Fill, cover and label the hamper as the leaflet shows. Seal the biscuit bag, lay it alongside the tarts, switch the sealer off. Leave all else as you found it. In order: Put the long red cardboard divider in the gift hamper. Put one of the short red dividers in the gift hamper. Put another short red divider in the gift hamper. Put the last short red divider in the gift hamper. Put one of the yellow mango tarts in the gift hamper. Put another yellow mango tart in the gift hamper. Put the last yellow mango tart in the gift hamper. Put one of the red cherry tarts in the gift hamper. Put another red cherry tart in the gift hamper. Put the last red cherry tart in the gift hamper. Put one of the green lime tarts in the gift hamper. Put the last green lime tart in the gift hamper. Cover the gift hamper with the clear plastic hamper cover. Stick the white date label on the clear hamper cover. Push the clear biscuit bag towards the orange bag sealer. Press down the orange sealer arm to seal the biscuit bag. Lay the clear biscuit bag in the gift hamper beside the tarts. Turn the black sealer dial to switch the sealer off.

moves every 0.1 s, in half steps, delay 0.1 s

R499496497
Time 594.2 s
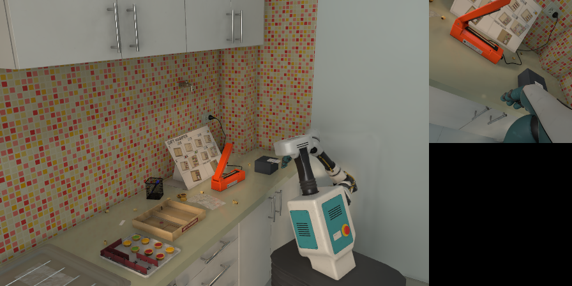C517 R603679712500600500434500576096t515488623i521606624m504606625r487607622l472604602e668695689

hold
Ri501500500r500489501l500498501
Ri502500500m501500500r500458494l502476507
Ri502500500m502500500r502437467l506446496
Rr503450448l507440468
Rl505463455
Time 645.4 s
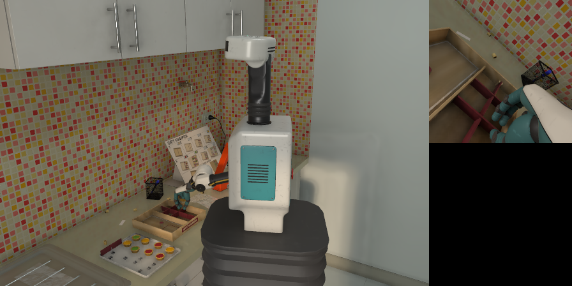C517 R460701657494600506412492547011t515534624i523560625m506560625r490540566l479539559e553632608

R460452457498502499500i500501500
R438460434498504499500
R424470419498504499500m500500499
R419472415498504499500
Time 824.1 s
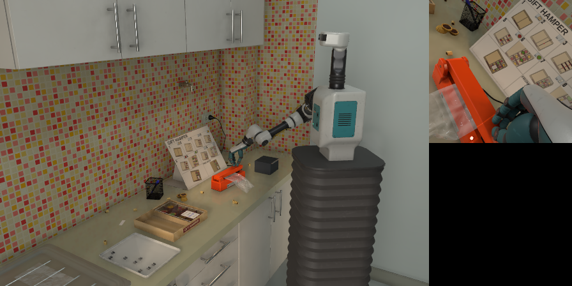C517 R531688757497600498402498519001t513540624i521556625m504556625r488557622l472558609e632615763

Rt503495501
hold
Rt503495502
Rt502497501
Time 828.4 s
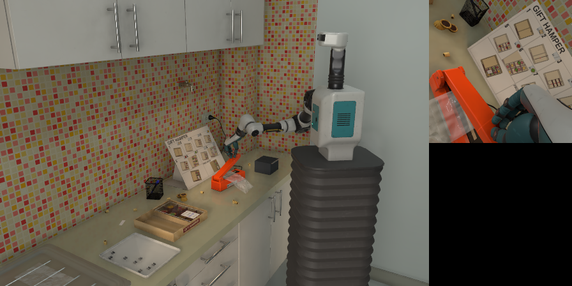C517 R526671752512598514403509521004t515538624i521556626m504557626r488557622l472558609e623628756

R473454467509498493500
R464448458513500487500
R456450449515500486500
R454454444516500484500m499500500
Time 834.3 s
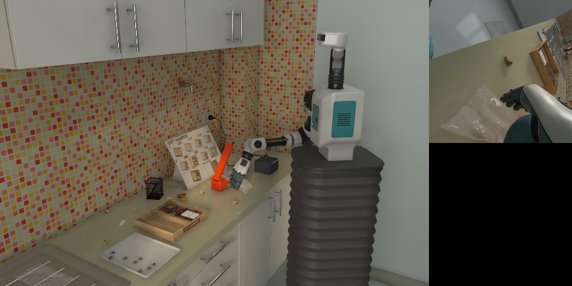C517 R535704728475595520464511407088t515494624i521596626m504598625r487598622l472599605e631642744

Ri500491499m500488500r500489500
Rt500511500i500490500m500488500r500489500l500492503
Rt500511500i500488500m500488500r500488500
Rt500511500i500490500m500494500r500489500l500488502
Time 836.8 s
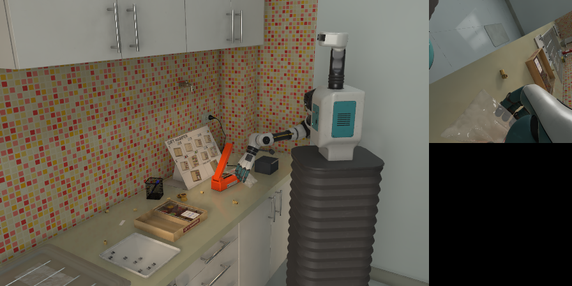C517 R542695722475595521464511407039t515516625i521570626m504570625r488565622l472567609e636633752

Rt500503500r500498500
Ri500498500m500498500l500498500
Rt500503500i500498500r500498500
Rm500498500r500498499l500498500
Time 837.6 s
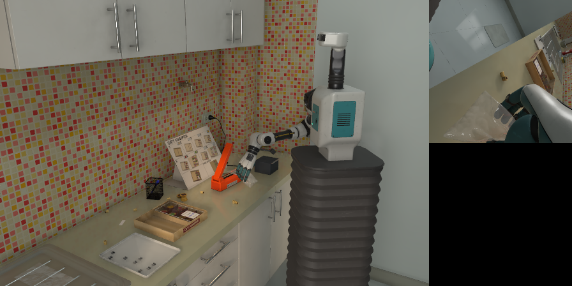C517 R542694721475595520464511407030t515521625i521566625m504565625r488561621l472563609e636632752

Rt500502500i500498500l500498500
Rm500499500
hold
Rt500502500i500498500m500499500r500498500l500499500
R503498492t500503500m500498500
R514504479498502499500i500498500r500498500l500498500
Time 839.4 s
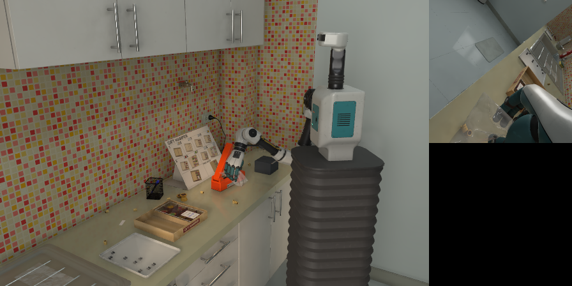C517 R522677682490599508462504408017t515527624i521559626m504559625r487554622l472556609e603662696

R393486484496502494500i500498499r500499500l500499500
R394504501496502494500t500501500m500499500
R399518516495502496500r500499500
R412528529497502497500
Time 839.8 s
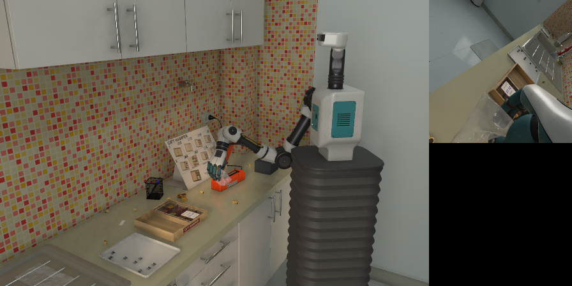C517 R500678681495600505461502408015t515528624i521558625m504558625r487553622l472555609e583654694

R428532530496502499500t500501500
R448528527
R468522521
R485510512
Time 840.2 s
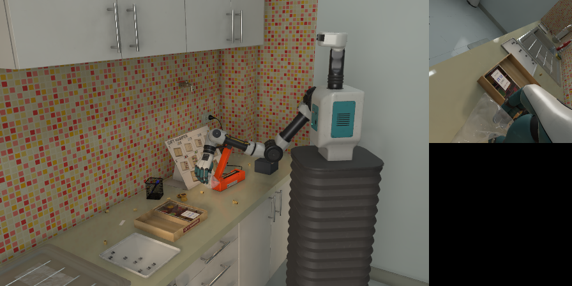C517 R489684686497600503461501408014t515528624i521558625m504558625r487553622l472555609e574647697

R497500503500500500500t500501500
R502496501500500500500l500499500
R503498499r500499500
Rm500499500
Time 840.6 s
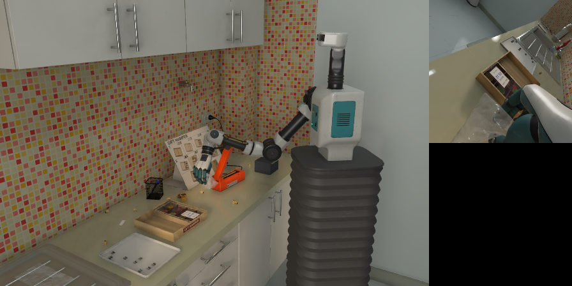C517 R488684687497600503461501408014t515529624i521558625m504558625r487553622l472554609e573647698

hold
B504502503
Rt500501500i500499500 B511505511
B521509520
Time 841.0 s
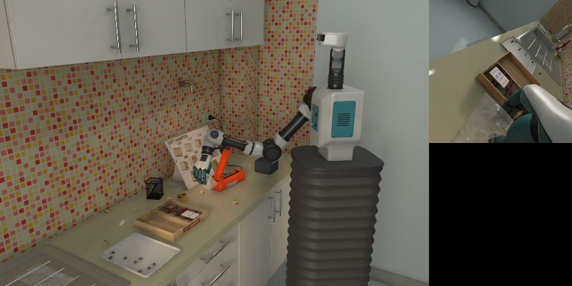C517 R486684685496600502462501408013t515529624i521557625m504557625r487552622l472554609e571647696

B529514528
Rt500501500r500499500l500499500 B537518535
Ri500499500 B541520540
Rm500499500 B543520542
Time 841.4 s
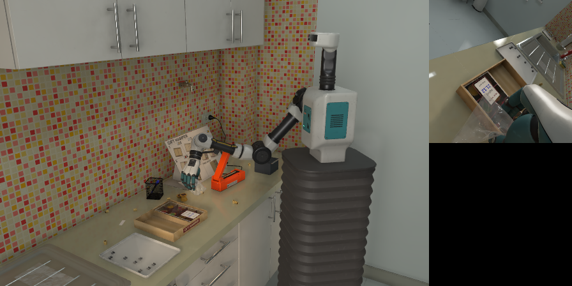C517 R468684663496600502471501404013t515530624i521557625m504557625r487552622l472553609e552646682

Rt500501500 B542520542
B541520540
Ri500499500r500499500 B535517534
Rt500501500l500499500 B529514528
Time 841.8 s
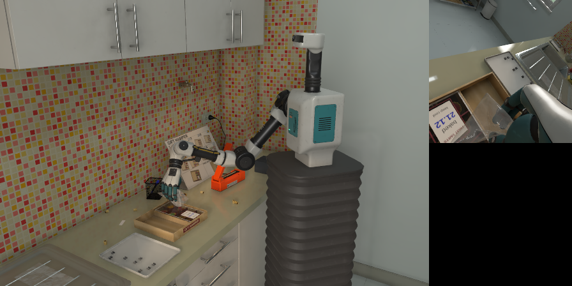C517 R449684633496600502483501401011t515530624i521556625m504556625r487551622l472553609e532647665

Rm500499500 B520509521
Rt500502500i500499500 B511505511
Rr500499499
Ri500498500
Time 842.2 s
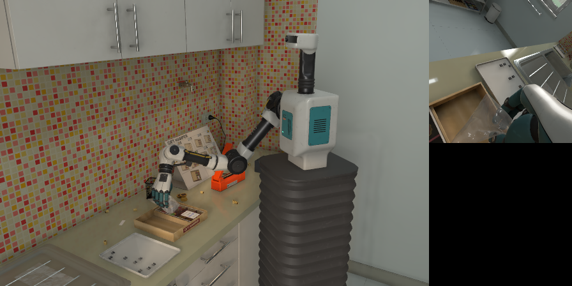C517 R446684626496600502486501401009t515531625i521556625m504555625r487550622l472552609e526647658

Rm500499500r500498500l500499500
Rt500502500
hold
Ri500498500m500499500l500499500
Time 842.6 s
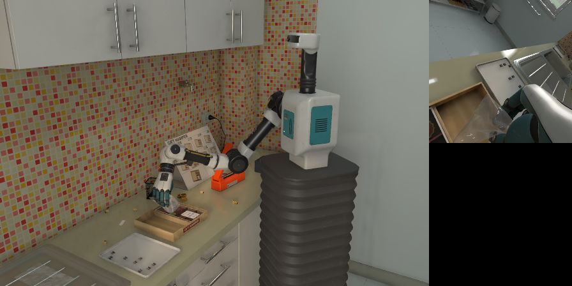C517 R446684626496600502486501401007t515532625i521555625m504554625r487549622l472551609e525647658

Rr500499500
Rt500502500m500499500l501498500
Rm500499500r500498500
Ri500498499m500498500
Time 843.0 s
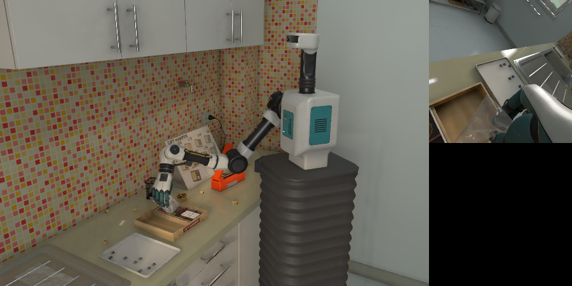C517 R446684626496600502486501401005t516534625i521553626m504553625r487548622l473549609e526647658

Rt500502499
Ri500498500
hold
R499502491
R493510478499498497500
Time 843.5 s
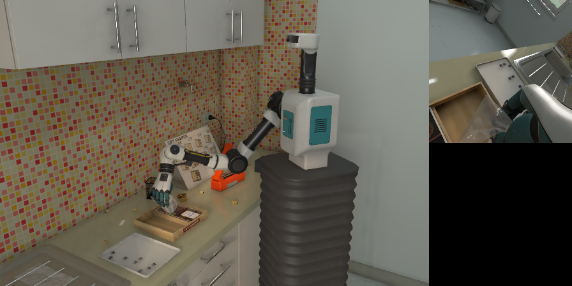C517 R446684626496600502486501401002t516535624i521552626m504552625r487547622l473549609e525646658

R487520464498496495500
R482526456498496495500
R486532461499496496500
R493530478
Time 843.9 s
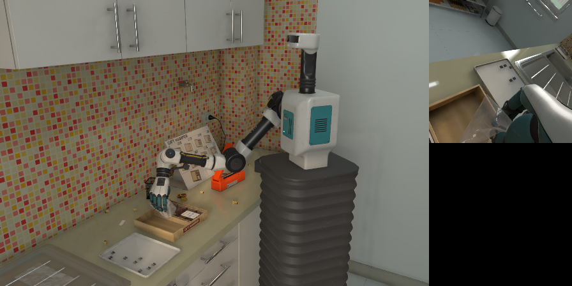C517 R442690618500600500488500401002t516535624i521551626m504552625r487547622l473549609e520641651

R502522494
R504508501
R504500501
hold
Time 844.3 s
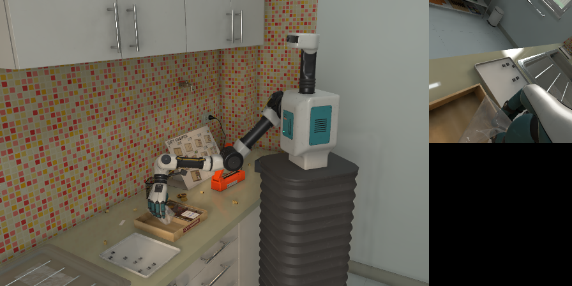C517 R442694618500600500489500401002t516535624i521551626m504552625r487547622l473549609e520641651

hold
hold
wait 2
R504496499
hold
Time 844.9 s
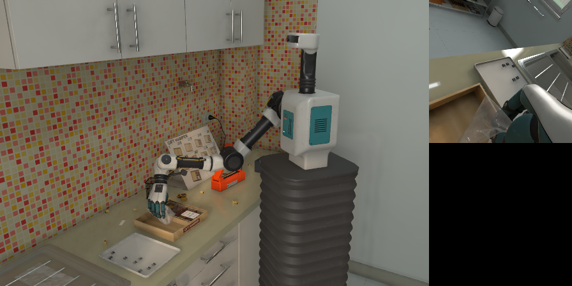C517 R442694618500600500489500401002t516535624i521551626m504552625r487547622l473549609e520641651

hold
hold
R505496498500494500500
R508498494500488500500
R511500493500482500500
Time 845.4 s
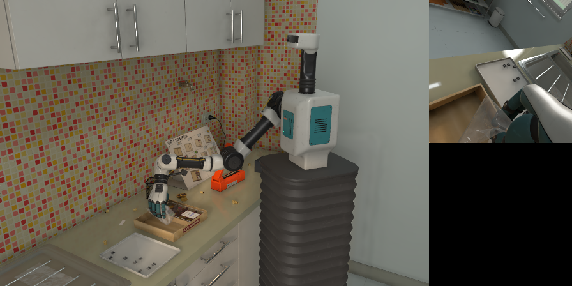C517 R443694617500600500492500400002t516535624i521551626m504552625r487547622l473549609e520641650

R513500494500482500500
R513500494500482500500
R513500494500482500500
R513500494500480500500
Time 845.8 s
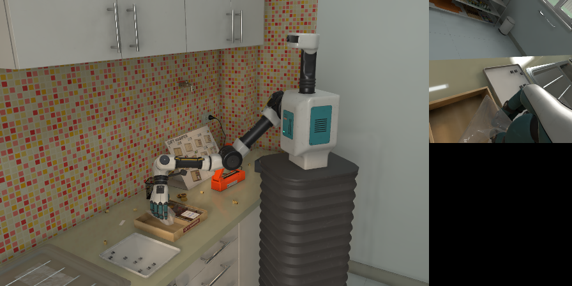C517 R445695616500600500505500400002t516535624i521551626m504552625r487547622l473549609e518639649

R513500494500480500500
R513504494500482500500
R511510493500484500500
R508518496
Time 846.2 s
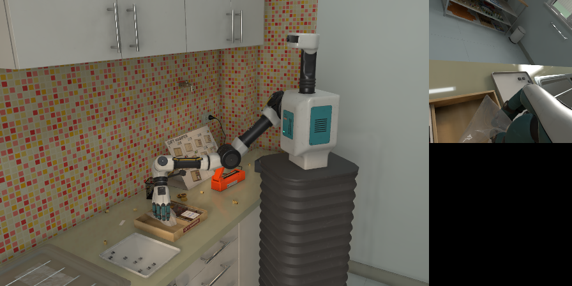C517 R447696615500600500518500402002t516535624i521551626m504552625r487547622l473549609e516637648

R505526498500496500500
R503532499
R503532499
R503530499
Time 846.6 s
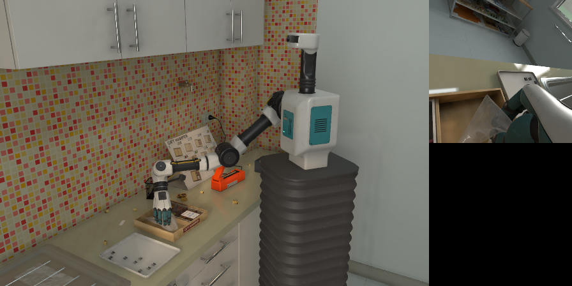C517 R447702615500600500519500402002t516535624i521551626m504552625r487547622l473549609e514634647

R504528499
R503516499t500501500
hold
hold
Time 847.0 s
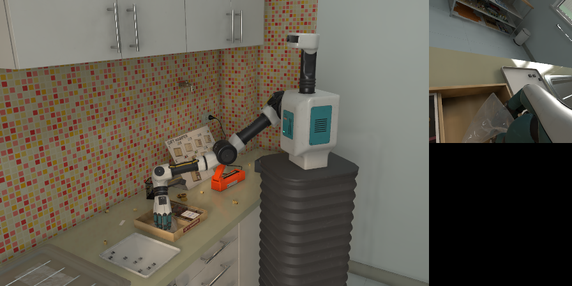C517 R447707615500600500519500402002t515535624i521551626m504552625r487547622l473549609e512631646

hold
R504496499r500501500l499500500
R506494502t500493501i501509502m499509502r499509501l497509502
R507492505t499480501i501521502m499525502r498528503l496525503
R507492505t500472500i500531500m500534500r499538500l499534501
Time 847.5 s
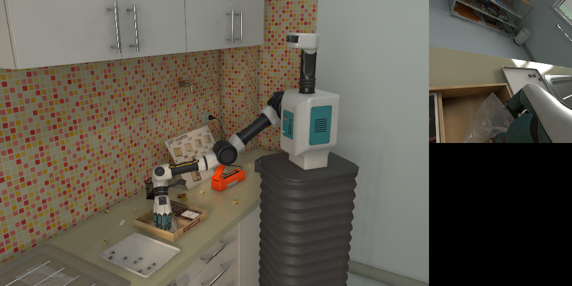C517 R447707615500600500519500402010t515531625i521556627m504557626r487552623l471554611e513633647

R506492500499500502500t500477499i500527498r501529499l500531498
R504492499i499517498m501514498r502517497l501522496
R504492499m500505499l500518494
R504490501t500499500i500503500l501516494
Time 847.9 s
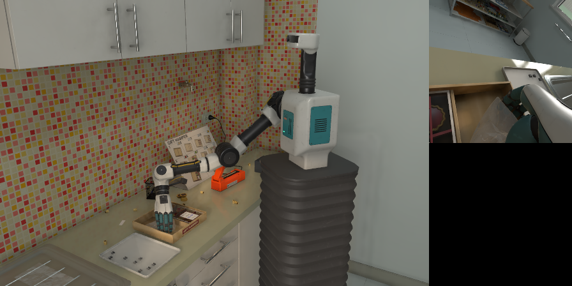C517 R448706617500600500519500402067t515506624i521587626m504588625r487588622l473585610e515635648

R504488499l501512495
R506488502l500502499
R507486505l499497501
R507480505l499496502
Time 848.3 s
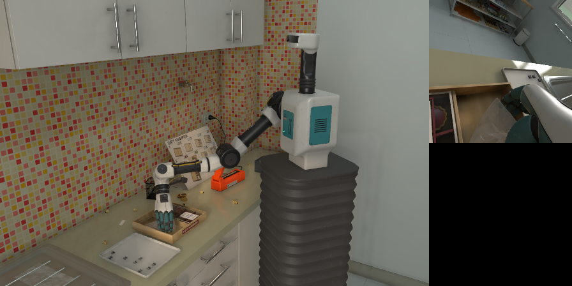C517 R448704617500600500519500402069t515505624i521589626m504589625r488589622l474597606e517637649

R507476505l499495502
R505474504
R505470504
R503462503l500499501
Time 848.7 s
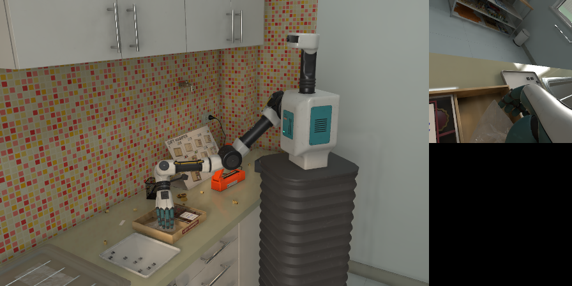C517 R449700618500600500519500402069t515505624i521589626m504589625r488589622l472591608e519639650

R505448504l500499501
R505438504l500499500
R506440502
R506452500l500501500
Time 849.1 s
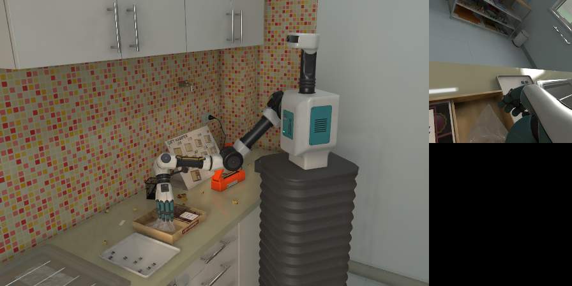C517 R449690619499600500519500402069t515505624i521589626m504589625r488589622l472590609e520641651

R504470499
hold
hold
hold
